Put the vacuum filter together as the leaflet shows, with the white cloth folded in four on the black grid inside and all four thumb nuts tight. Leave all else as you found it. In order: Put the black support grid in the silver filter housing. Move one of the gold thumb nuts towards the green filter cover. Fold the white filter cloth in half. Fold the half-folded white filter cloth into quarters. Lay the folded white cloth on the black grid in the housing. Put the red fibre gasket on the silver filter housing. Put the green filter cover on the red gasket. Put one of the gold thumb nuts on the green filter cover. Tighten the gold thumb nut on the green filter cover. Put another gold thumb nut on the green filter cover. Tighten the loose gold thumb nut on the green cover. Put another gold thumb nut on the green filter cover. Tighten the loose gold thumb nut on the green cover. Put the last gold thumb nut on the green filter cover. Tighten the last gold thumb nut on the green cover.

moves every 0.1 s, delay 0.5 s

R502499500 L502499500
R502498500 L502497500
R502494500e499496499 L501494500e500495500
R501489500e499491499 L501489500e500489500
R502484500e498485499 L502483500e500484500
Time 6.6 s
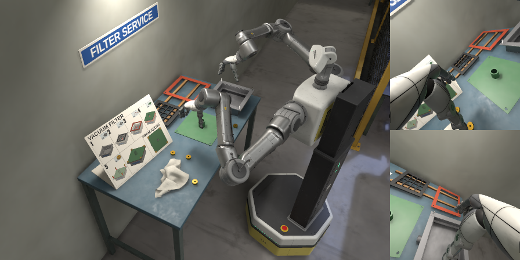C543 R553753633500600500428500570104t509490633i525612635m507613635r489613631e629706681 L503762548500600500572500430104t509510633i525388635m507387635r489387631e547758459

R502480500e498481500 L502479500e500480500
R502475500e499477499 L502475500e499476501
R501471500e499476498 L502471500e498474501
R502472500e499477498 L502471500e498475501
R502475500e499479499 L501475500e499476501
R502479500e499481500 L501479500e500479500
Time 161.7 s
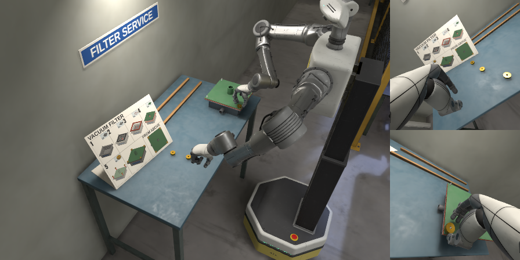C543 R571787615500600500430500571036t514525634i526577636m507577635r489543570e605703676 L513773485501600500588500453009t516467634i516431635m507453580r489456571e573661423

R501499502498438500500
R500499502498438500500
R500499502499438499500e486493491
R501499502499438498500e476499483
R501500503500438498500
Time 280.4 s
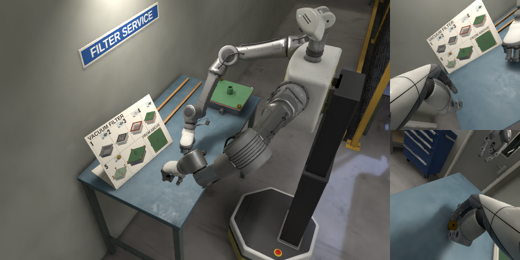C543 R499810535500600501474501404020t516532634i526570636m507567635r489544562e550701605 L483773460501600500588500453009t516467634i516431635m507453580r489456571e543661399

R537478548500483499500t501519494i498488496e517476535
R538481549500483498500t501519494m500492497
R539481549500483498500t501519494
R539481548500483498500t501519494
R538481548501483499500t501519494
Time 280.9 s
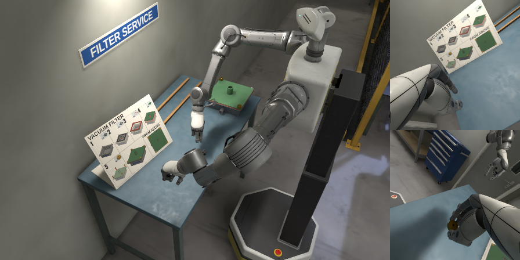C543 R513795553499600500494500400019t516533634i525570636m506567635r489546560e553686622 L483773460501600500588500453009t516467634i516431635m507453580r489456571e543661399

R538481548501484499500t501519494e526484530
R539481548500484498500t500519494e533494536
R539483550500483498500t500519494e538504539
R539487551500483499500t500519494e538501534
R539491551501484499500t500519494e536503529
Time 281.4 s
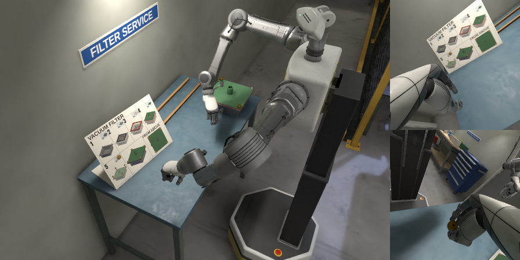C543 R533784580499600500527500404019t516533634i525569635m506567635r489547560e566670643 L483773460501600500588500453009t516467634i516431635m507453580r489456571e543661399

R539495550501484498500t500519494e536502526
R539498551501484498500t500519494e536506524
R540501551501484498500t500519494
R540502551501485499500t500519494
R540501551501485499500t500519494e535502516
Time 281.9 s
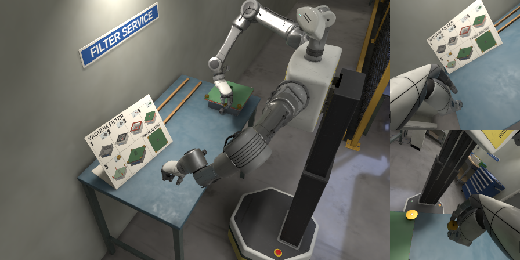C543 R552777605498600499553500415019t516533634i525569635m506567635r489547560e586669662 L483773460501600500588500453009t516467634i516431635m507453580r489456571e543661399

R540501551501485499500t500519494
R541502551501484499500t500519494
R540502550501484499500t499519494e535502511
R538504547501484499500t499519494
R533509542501484499500t499519494
